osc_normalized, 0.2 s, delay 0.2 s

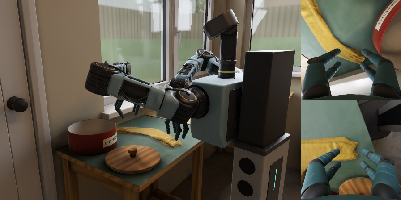R 250 66 58, 7 -2 -100, -96 26 -7, 50, tips 19 -33 132, 19 33 131, -19 32 131, -19 -33 131. L 468 168 131, 9 -19 -98, 44 89 -13, 48, tips 19 32 131, 19 -32 131, -19 -32 131, -19 32 131. Base. Camera -448 830 466, 73 -64 -24, -66 -75 -1

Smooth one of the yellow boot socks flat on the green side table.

[0.000, -0.003, 0.002, 0.000, 0.000, 0.000, 0.10, 0.000, 0.000, 0.000, 0.000, 0.000, 0.000, 0.000, 0.000, 0.000, 0.000, 0.000, 0.000, 0.001, -0.005, -0.004, 0.000, 0.000, 0.000, 0.13, 0.000, 0.000, 0.000, 0.000, 0.000, 0.000, 0.000, 0.000, 0.000, 0.000, 0.000, 0.000, 0.000, 0.000, 0.000]
